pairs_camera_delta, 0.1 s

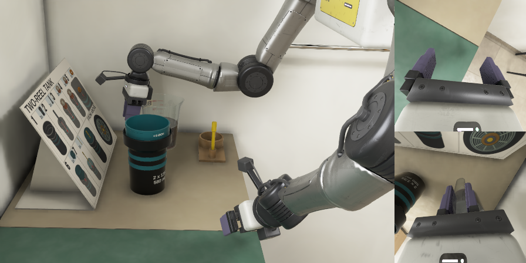R -195 -48 1342, -21 92 34, -31 -39 87, 22. L 107 188 956, -28 37 88, 93 -11 35, 94. Base. Camera 637, 4 -91 -40

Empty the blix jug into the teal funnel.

R: position x=+0 y=-3 z=-1 rotation rx=+0.4 ry=+0.5 rz=-0.4 grip=-22 | L: position x=+0 y=+0 z=+0 | base forward=+0 left=+0 turn_left=+0.0
